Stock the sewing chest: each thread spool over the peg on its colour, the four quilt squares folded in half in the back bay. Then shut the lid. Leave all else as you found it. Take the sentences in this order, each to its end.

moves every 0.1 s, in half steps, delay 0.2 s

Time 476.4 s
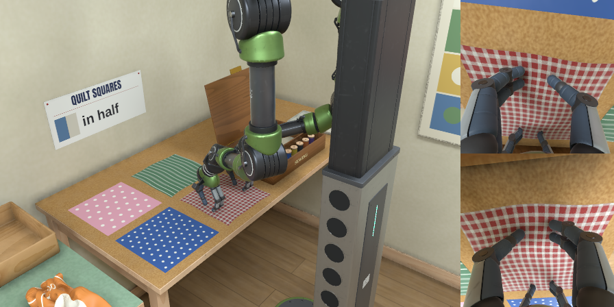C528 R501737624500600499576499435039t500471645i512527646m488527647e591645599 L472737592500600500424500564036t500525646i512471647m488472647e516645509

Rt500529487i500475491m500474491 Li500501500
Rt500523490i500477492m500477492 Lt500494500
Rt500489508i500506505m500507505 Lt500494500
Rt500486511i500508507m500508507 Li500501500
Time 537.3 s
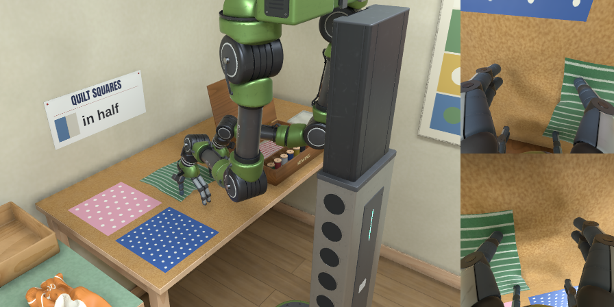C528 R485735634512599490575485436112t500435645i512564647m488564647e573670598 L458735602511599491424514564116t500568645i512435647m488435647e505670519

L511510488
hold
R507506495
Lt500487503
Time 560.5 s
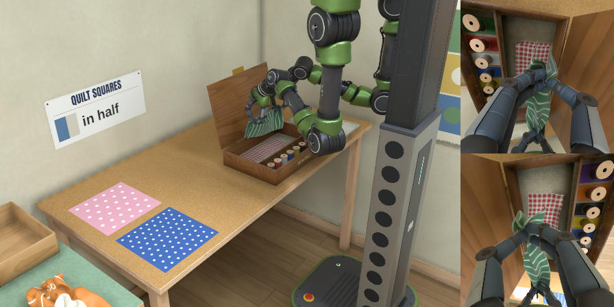C528 R546694707486598511575518437000t500479643i512492642m488493643e646670669 L519693676486598511425482564000t500520643i512506644m488506644e573670584

B500514500
R500498497 B500524500
B500533500
B500541500
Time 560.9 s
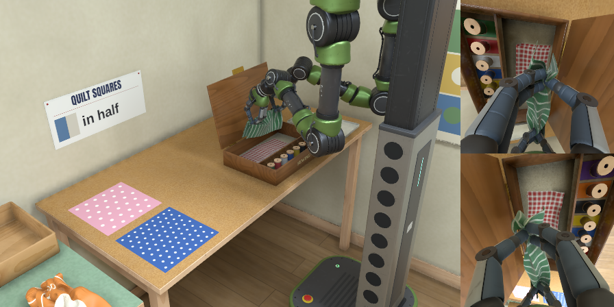C528 R545694705486598511575518437000t500479643i512492642m488493643e644670667 L517693674486598511425482564000t500520643i512506644m488506644e572670582

L495500493 B501549501
B501555501
B500559500
B500563500
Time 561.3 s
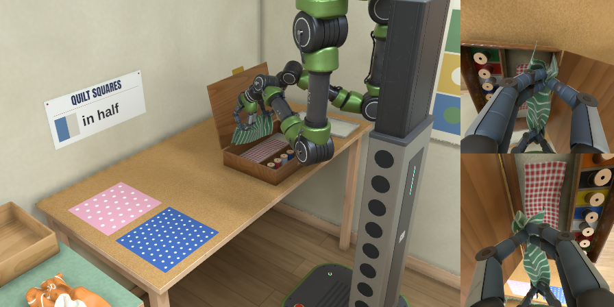C528 R531693690486598511575518437000t500479643i512492642m488493643e633670654 L504693659486598511425482564000t500520643i512506644m488506644e560670569

B500565500
B501566500
B500565500
B500563501
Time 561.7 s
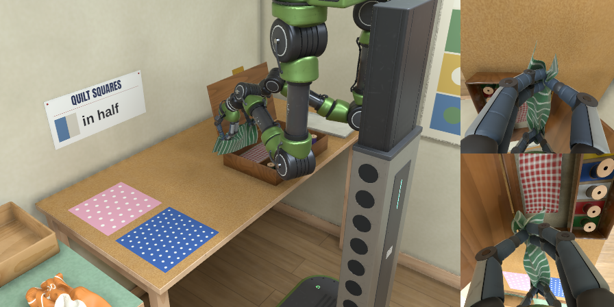C528 R513693669486598511575518437000t500479643i512492642m488493643e615670633 L486693638486598511425482564000t500520643i512506644m488506644e543670549

B500559501
B501553500
B501547500
B500540500
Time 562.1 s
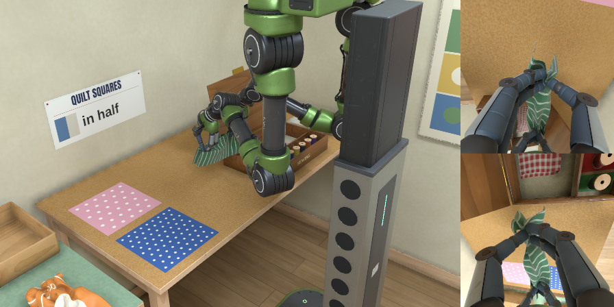C528 R495693648486598512575518437000t500479643i512492642m488493643e597670612 L468693617486598512425482564000t500520643i512506644m488506644e525670528

B500532500
B500522500
B500513500
hold
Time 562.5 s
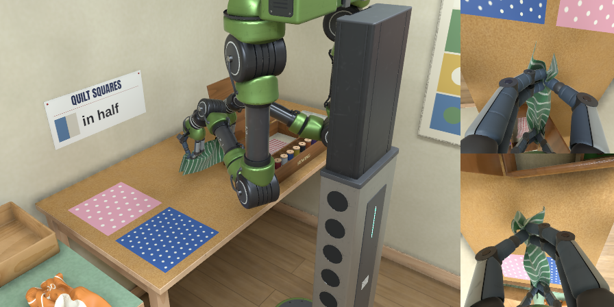C528 R485693636486598512575518437000t500479643i512492642m488493643e586670599 L457693605486598512425482564000t500520643i512506644m488506644e513670514

hold
hold
hold
hold
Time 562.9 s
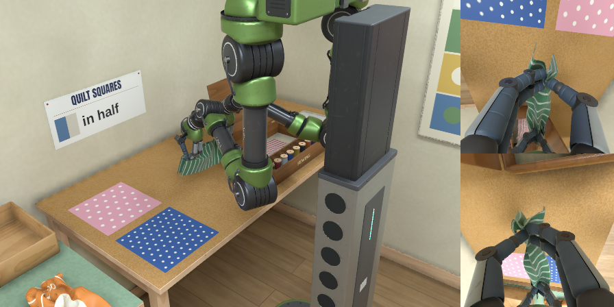C528 R484693635486598511575518437000t500479643i512492642m488493643e584670596 L457693604486598511425482564000t500520643i512506644m488506644e511670512

hold
R500498497 L500498497
hold
hold
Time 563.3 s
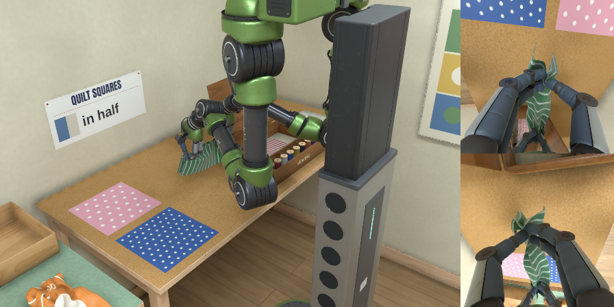C528 R484693635486598511575518437000t500479643i512492642m488493643e584670596 L456693603486598511425482564000t500520643i512506644m488506644e511670512

R498502506501500501500 L496502504501500501500
R489508509503500503500 L488508508503500503500
R480514517504500504500 L477514514504500504500
R470518522505500507500 L467518519506500505500
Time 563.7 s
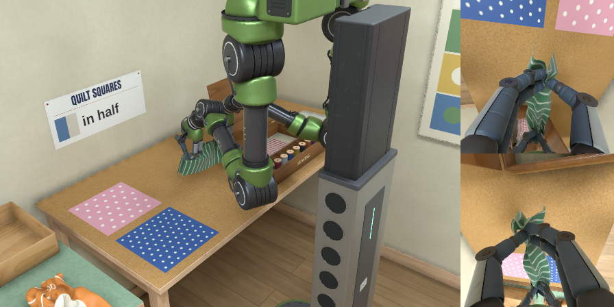C528 R483694635486598512575518437000t500479643i512492642m488493643e583670596 L456693604486598512425482564000t500520643i512506644m488506643e511670512

R466522526506500508500 L463522523506500508500
R465524528508500509500 L462524525508500509500
R466526529508502509500 L462526525508500509500
R466528529508502509500 L465528525508498509500
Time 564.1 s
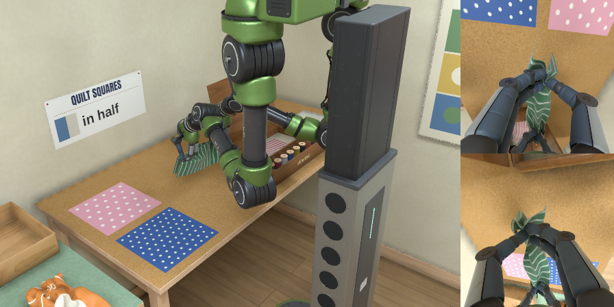C528 R478697639483597514575522438000t500479643i512492642m488493643e581670597 L451696607483597514426478563000t500520643i512506644m488506643e510670513

R466528529508502509500 L465528525509498508500
R468530530509500508500 L465530525509498508500
R468532530510500509500 L463530526509500511500
R468534530509500511500 L462534528509500511500
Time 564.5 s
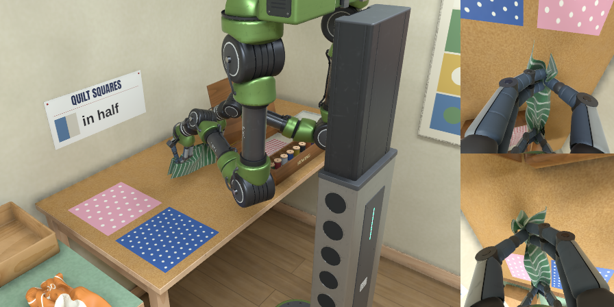C528 R473701643478596518573528438000t500479643i512492642m488493643e579670598 L445701612479596518427472562000t500520643i512506644m488506644e509670515

R466534532509500511500 L462536528509500511500
R466536532508500509500 L462536528509500511500
R469538529509500511500 L466536526509500511500
R476538524508500509500 L473538521508500509500
